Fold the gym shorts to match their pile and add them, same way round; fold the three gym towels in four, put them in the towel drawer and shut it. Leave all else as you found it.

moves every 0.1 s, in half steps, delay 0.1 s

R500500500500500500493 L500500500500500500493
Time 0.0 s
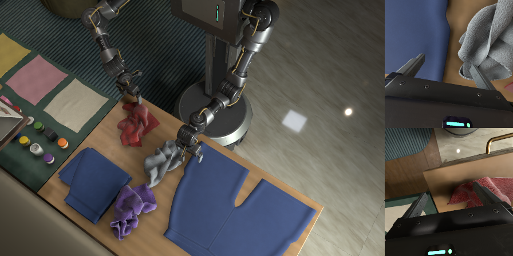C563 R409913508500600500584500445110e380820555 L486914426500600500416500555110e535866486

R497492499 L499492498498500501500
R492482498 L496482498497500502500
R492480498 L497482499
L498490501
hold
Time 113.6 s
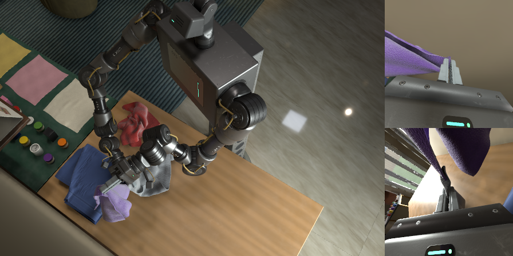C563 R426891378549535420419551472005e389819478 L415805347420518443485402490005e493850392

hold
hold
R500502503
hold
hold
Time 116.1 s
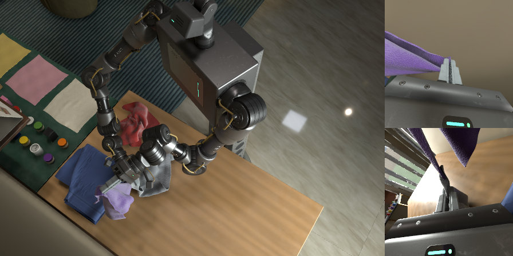C563 R427895381549534420419551472005e390822480 L414805347420518442485402489004e493850393

hold
hold
hold
hold
hold
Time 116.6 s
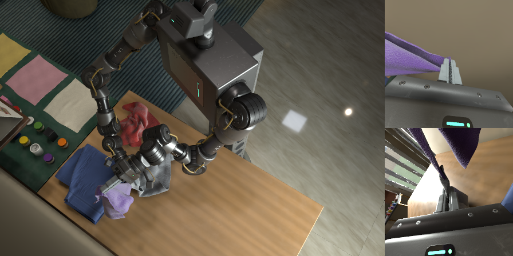C563 R427895381549534420419551472005e390822480 L415805347420518442485402489004e493850393

hold
hold
hold
hold
hold
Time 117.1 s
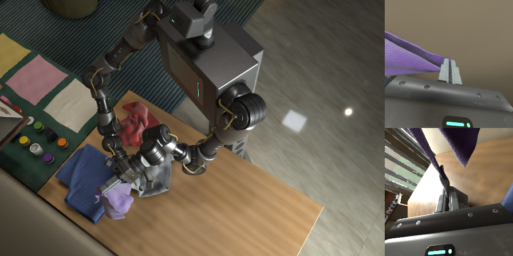C563 R427895381549534420419551472005e390822480 L415805347420518442485402489004e493850393

hold
hold
hold
hold
hold
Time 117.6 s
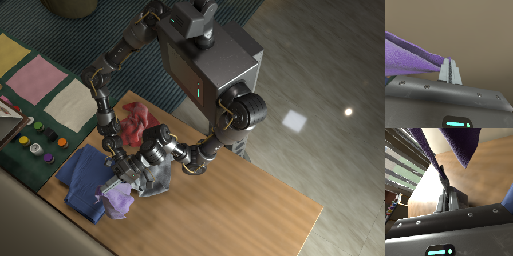C563 R427895381549534420419551472005e390822480 L415805347420518442485402489004e493850393

hold
hold
hold
hold
R502510507
R504512508
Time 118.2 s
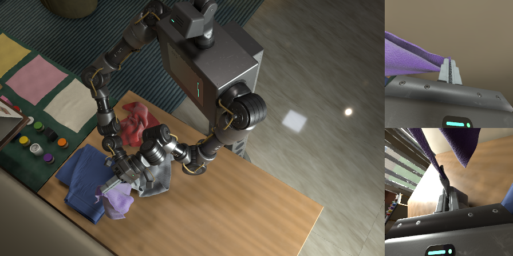C563 R427895381549534420419551472005e390822480 L415805347420518442485402489004e493850393

R504514508
R505516509
R504516511
R504516511
R504516511
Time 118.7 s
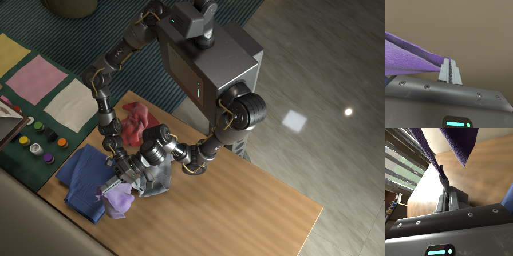C563 R428896382549534420419551472005e391823480 L415806347420519442485402489004e493850393

R504516511
R504516511
R504516511
R504516511
hold
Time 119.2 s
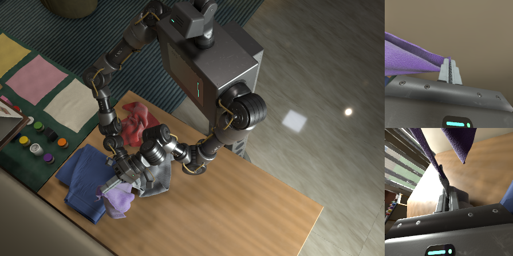C563 R428897383549533419419550471005e391824481 L415806348420519443484402489004e493850393

hold
R504514508
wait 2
R505516509
hold
R506518512
R506520512
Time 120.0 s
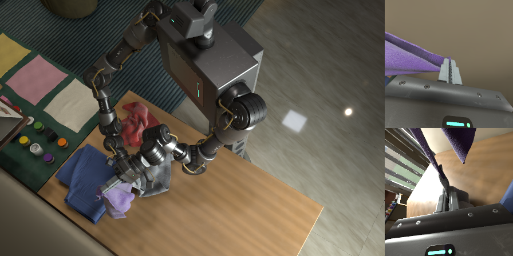C563 R428897383549533419418550471005e391824481 L415806348420519443484402489004e493850393

R506520515
R506522515 L500486497499498504500
R508522516
R508522516
R506524515
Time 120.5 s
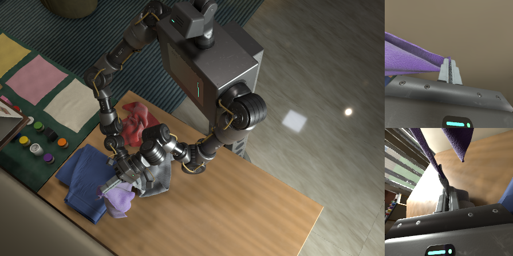C563 R429898384549533419419550471005e392825481 L414806348420520443483402489004e492850394

R506524515
R507522513
R506522515
hold
hold
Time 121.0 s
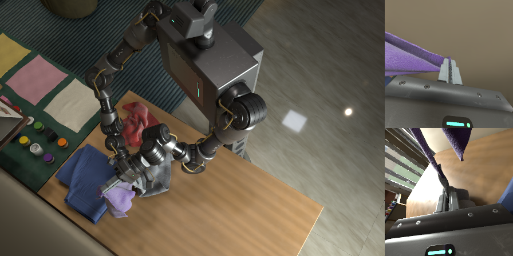C563 R429899384549533419418550471005e392826482 L414806348420520443483402489004e492850394

hold
hold
hold
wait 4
R503514510
R502506507
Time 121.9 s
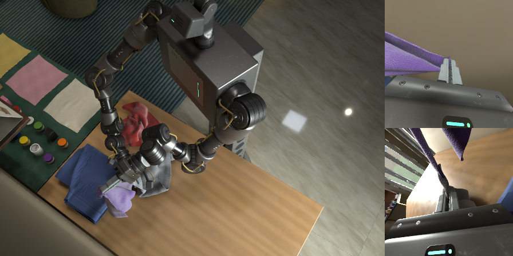C563 R429899384549533419419550471005e392826482 L414807348420520443483402489004e492850394

R500498500
R498492496
R498484493 L501486496
R495478491
R493474487
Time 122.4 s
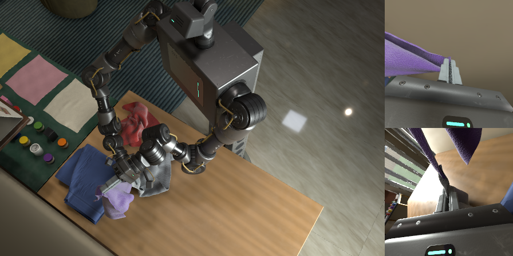C563 R428893381549534420419551472005e389822480 L414805347420518442485402489004e492850393

R494472485
R492468484e485472486
R492466484
R492468481
R493470482
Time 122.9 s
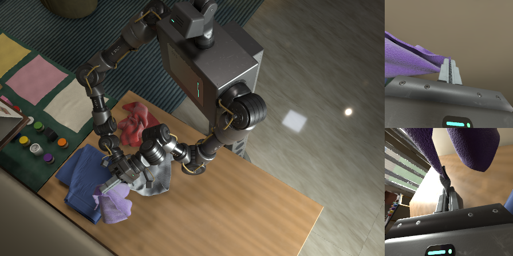C563 R426886378549535420419551472005e386815478 L414804347420517442486402490004e492850393

R495476486
R496482492
R498490496
hold
hold
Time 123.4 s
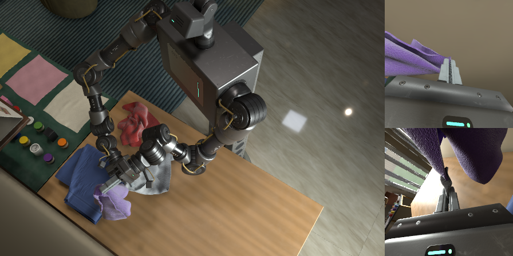C563 R425882376549535420419551472005e385813477 L414804347420517442486402490004e492850393

hold
hold
hold
hold
hold
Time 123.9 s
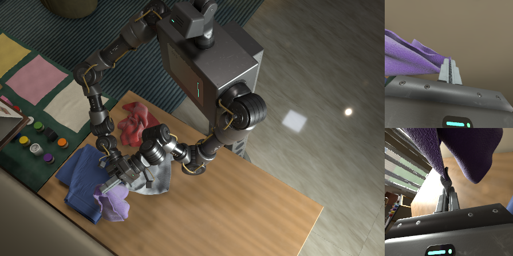C563 R425882375549535420419551472005e385813477 L414804347420517442486402490004e492850393

hold
hold
hold
hold
hold
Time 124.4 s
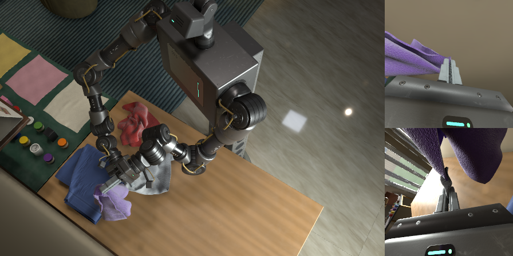C563 R425882375549535420419551472005e385813477 L414804347420517442486402490004e492850393

hold
hold
hold
hold
hold
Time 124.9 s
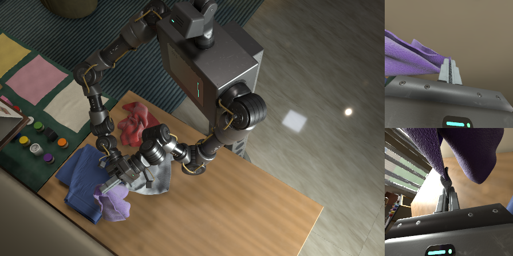C563 R425882375549535420419551472005e385813477 L414804347420517442486402490004e492850393

hold
hold
hold
hold
hold
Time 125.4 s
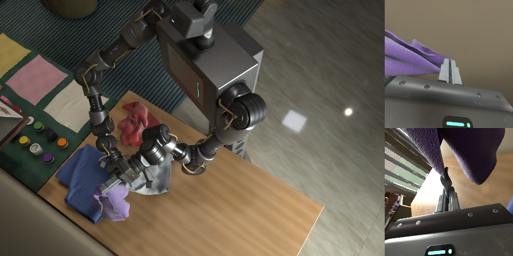C563 R425882375549535420419551472005e385813477 L414804347420517442486402490004e492850393

hold
hold
hold
hold
R495496509500500500540
R490492520500500500540
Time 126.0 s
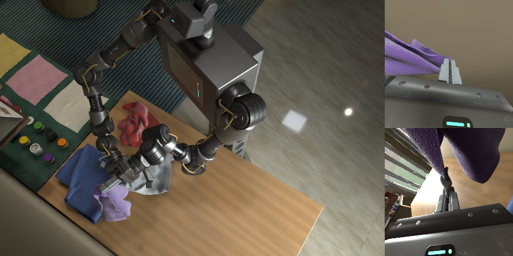C563 R425882376549535420419551472005e384813477 L414804347420517442486402490004e492850393

R482486529500500500540
R479482540
R478478548
R475478554
R476476557
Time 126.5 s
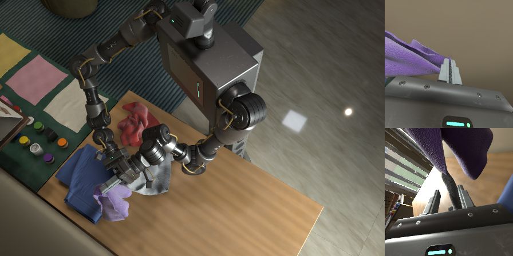C563 R420878385549535420418551472045e378807488 L414804347420517442486402490004e492850393

R477474556
R479474557
R483476558e483480561
R487476553e487482559
R489478547
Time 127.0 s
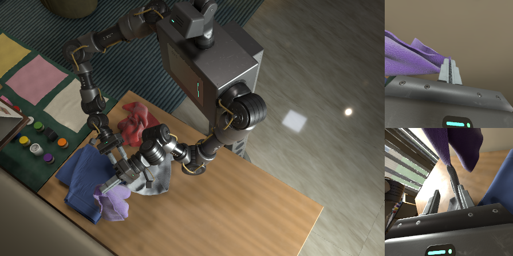C563 R414871402549535420419551472045e373801503 L414804347420517442486402490004e492850393

R492482537
R495490529
R499494514
hold
hold
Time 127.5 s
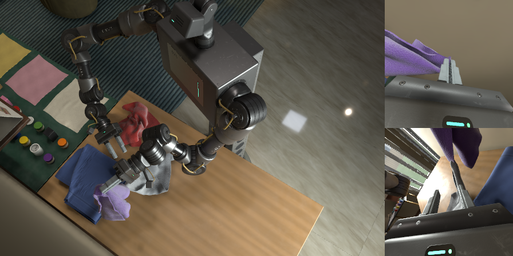C563 R413868408549535420419551472045e372798509 L414804347420517442486402490004e493850393

R500500500
hold
hold
hold
L500494500496504499500
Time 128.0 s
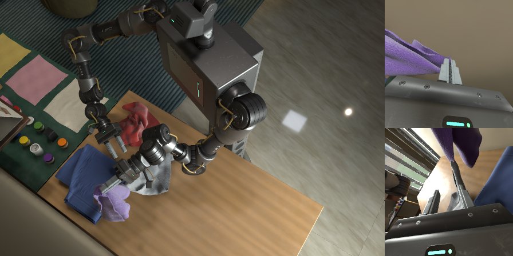C563 R413868408549535420419551472045e372798509 L414804347420517442486402490004e492850393

L501488498491508498500e505504494
L504480498488510499500e508506493
L503476500484514498500e517502475
L503470500480516497500e529502436
L502466497480518497500e543496399
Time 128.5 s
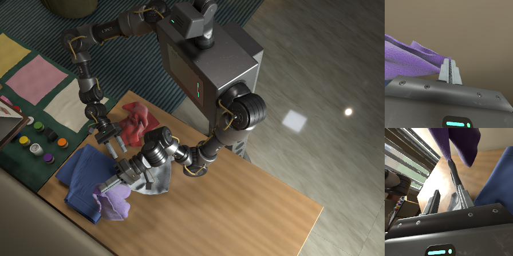C563 R413868408549535420419551472045e372798509 L415800347416514447483401500004e496851387

L502464497480520497500e557486365
L503464500478520496500e576462324
L503466502478520496500e593422286
L504464505478520498500e600368264
L506470505480520497500e596320276
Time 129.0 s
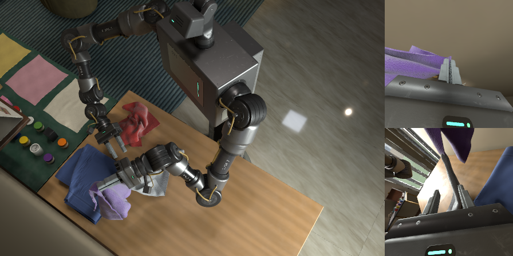C563 R413868408549535420419551472045e372798509 L415791346409508459482404522004e513836342

L508472503479520494500e583302319
L506474502479520494500
L506474502479520494500
L506472502479520494500
L504472501479520494500
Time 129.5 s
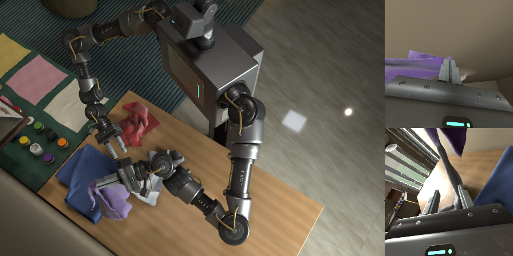C563 R413868408549535420419551472045e372799509 L416783346404505473484411543004e528797313

L503470500479520494500
L503470500479520494500
L504470501479520494500
L504468501478520496500
L504468501478520496500
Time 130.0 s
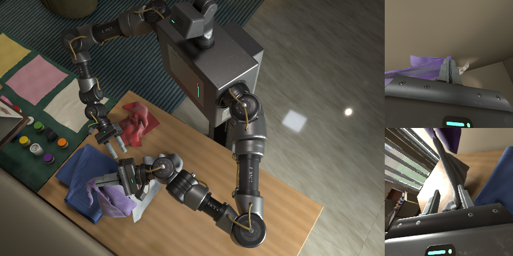C563 R413868408549535420419551472045e372799509 L417776346401506490489421561004e536780308

L504468501478520496500
L506468499478518496500
L504468501480518497500e517462498
L504468501480518497500
L504470501478520496500
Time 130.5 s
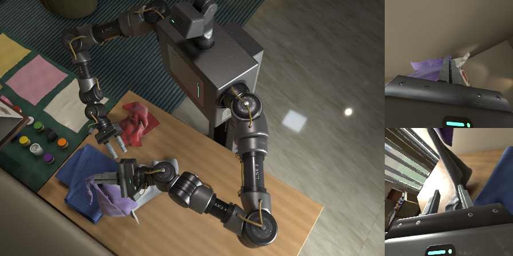C563 R413868408549535420419551472045e372798509 L418768346401509505498435576004e540771308

L504472501478520496500
L506470499478518496500
L506470499480518497500
L506470499480520497500
L506470499478520496500
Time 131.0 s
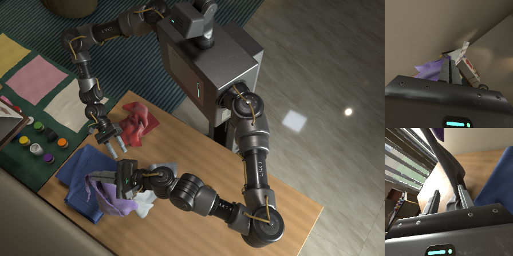C563 R413868408549535420419551472045e372799509 L419761346403515519509450586003e542765308

L506470499478518496500
L506470499478518496500
L506470499478518496500
L507470501478518496500
L507472501478520496500
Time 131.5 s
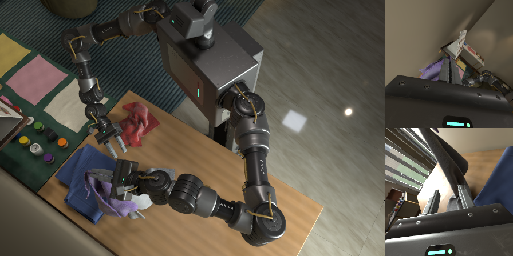C563 R413868408549535420419551472045e372799509 L421752346409525532524469592003e541758308

L506472499480520497500
L506470499480518497500
L507470498478518496500
L507472498478518496500
L506472499478518496500
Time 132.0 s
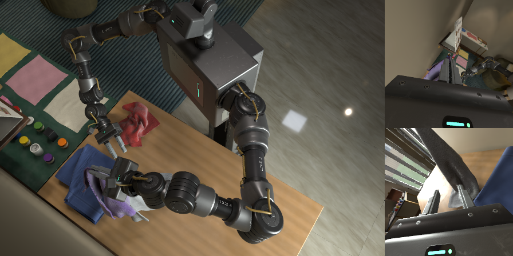C563 R413868408549535420419551472045e372798509 L422746345415534541538484591003e537750309

L506472499478518496500
L506474499481518495500
L507476498482516497500
L506482499485512496500
L506486499490510497500
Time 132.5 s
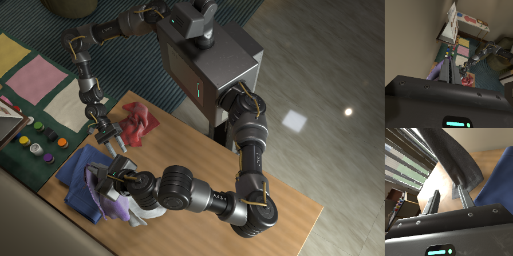C563 R413868408549535420419551472045e372799509 L424739345424545547551498586003e532740312

L503492500
L501496498497502500500
hold
hold
hold
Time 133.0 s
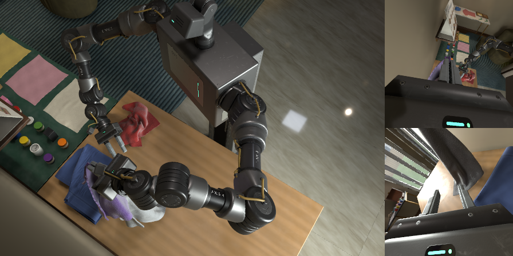C563 R413868408549535420419551472045e372798509 L424738344426547547554500584003e531738312

hold
hold
hold
hold
hold
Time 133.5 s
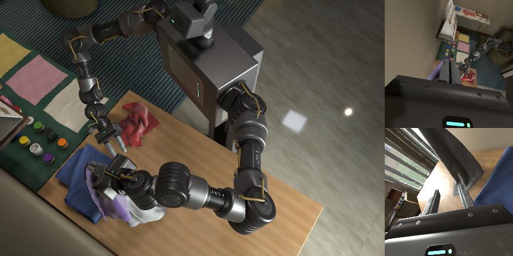C563 R413868408549535420419551472045e372798509 L424738345425547547553500585003e531738312

hold
hold
hold
hold
hold
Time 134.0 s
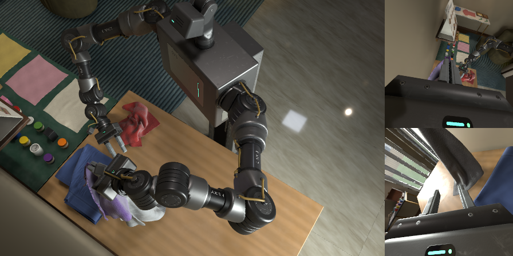C563 R413868408549535420419551472045e372798509 L424738345425547547553500585003e531738312

hold
hold
hold
hold
hold
hold
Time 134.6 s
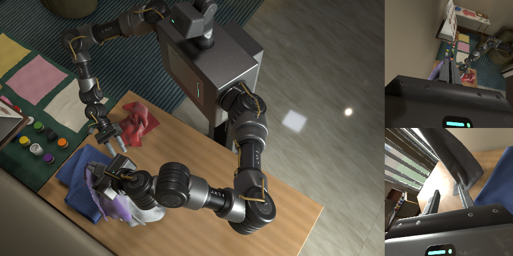C563 R413868408549535420419551472045e372798509 L424738345425547547553500585003e531738312

L499494502500498503500
L499488502500494503500
L498482499501488506500e512492501
L498474499501484506500
L498468499501480508500
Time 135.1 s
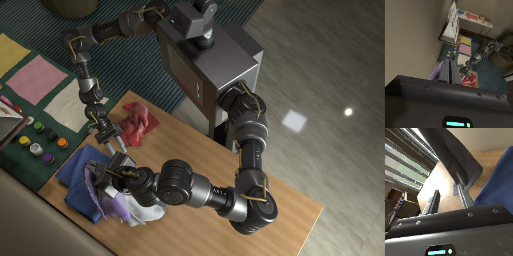C563 R413868408549535420419551472045e372798509 L424735344421545542547501588003e533737312

L499466502503480510500
L497466500503478510500
L496464499501478508500
L497464498501478508500
L498466499501478508500
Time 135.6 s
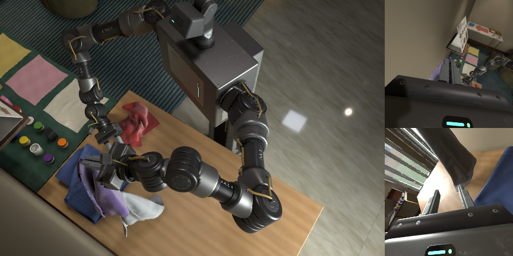C563 R413868408549535420419551472045e372798509 L423726344411537526529502596003e535735313

L498466499503478510500
L498464499503478510500
L498466499503478510500
L498466499501478508500
L498468499502478507500
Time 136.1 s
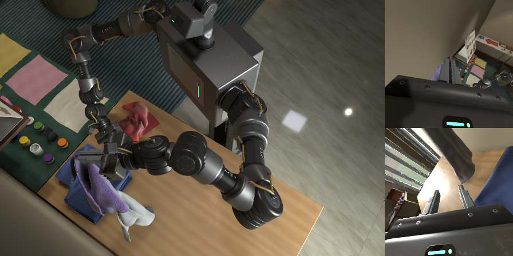C563 R413868408549535420419551472045e372798509 L422717344405530509510501599003e534731315

L498470499502480507500
L498478499501486506500
L501486498500490503500
L501492498500494503500
hold
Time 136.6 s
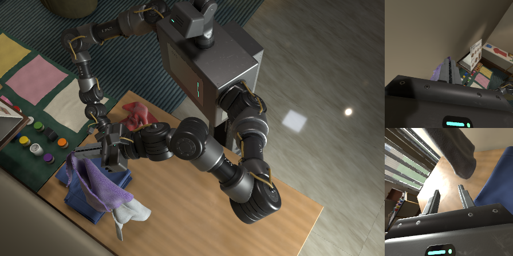C563 R413868408549535420419551472045e372798509 L422712343403525498498500600003e533727317

hold
hold
hold
B497500502
B488500507
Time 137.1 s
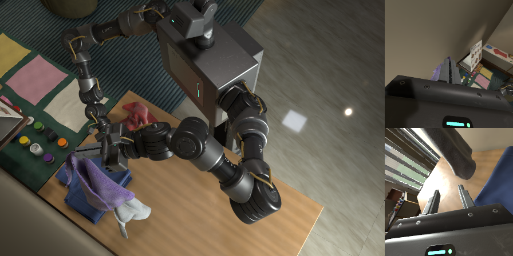C563 R413868408549535420419551472045e373798509 L422712343403525498498500600003e534727317

B477500514
B466499521
L519490508 B457499528
R510494503 B449498532
B443498534
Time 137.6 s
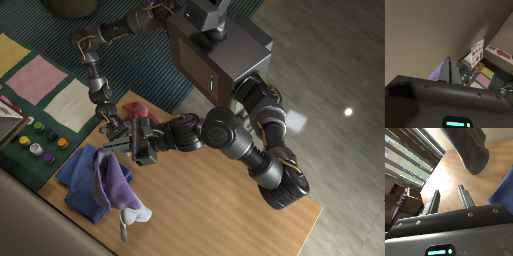C563 R433868411556535425421551466045e384798509 L448712348404525491490500600003e560727331

B436498537
B432498538
R501498504 L503496509500498500500 B433497540
B433497540
L500500500 B434497539
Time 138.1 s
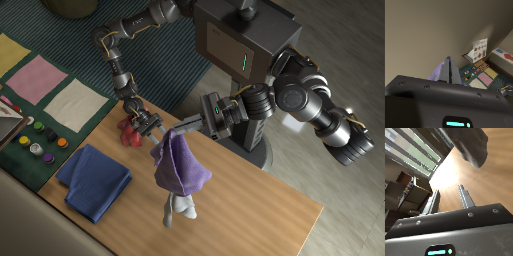C563 R470868423566535434427551454045e407798512 L493712362406525476475500597003e607726362

B439498534
B445498531
B451498528
B461499523
B470499516
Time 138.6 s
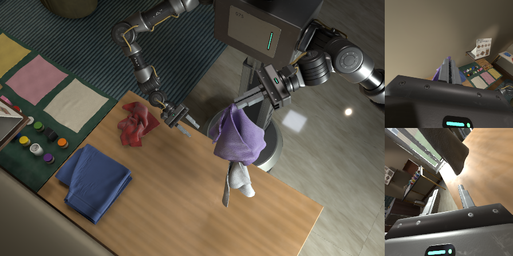C563 R498868437574535442433551446045e424798517 L529712380410525465464500593003e640727391

R496502498 L491502494 B481499510
Le502496503 B492500505
R492504495 L490504492
hold
L498502497500500500500
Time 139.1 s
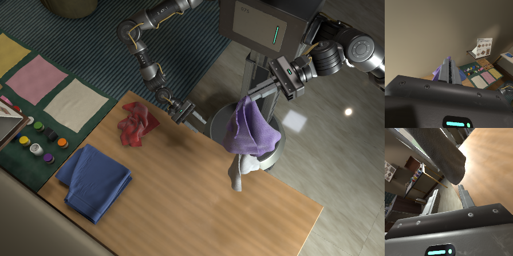C563 R500868439574535443434551445045e427798519 L531712381410526464462500593003e645726397

L504498502
hold
hold
hold
hold
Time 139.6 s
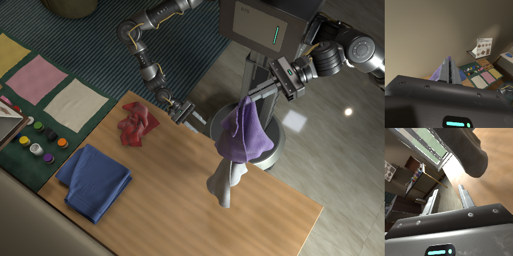C563 R501868439574535443434551445045e427798519 L533712382410525464463500593003e646726397

hold
hold
hold
hold
hold
